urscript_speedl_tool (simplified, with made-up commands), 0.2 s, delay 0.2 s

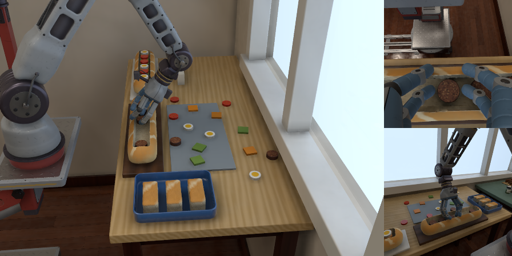R -185 699 1192, -57 82 -5, -9 0 100, 41, tips 18 -28 147, 18 28 147, -18 29 147, -18 -29 147. Base. Camera 779, 0 54 84, 100 0 0

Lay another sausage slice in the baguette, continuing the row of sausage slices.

speedl(in_tool([-0.025, -0.062, -0.112, 0.00, 0.00, 0.00]), a=5)
rq_move(172)
set_thumb([0.000, 0.000, 0.000])
set_index([0.000, 0.000, 0.000])
set_middle([0.000, 0.000, 0.000])
set_ring([0.000, 0.000, 0.000])
set_base([0.000, 0.000, 0.00])
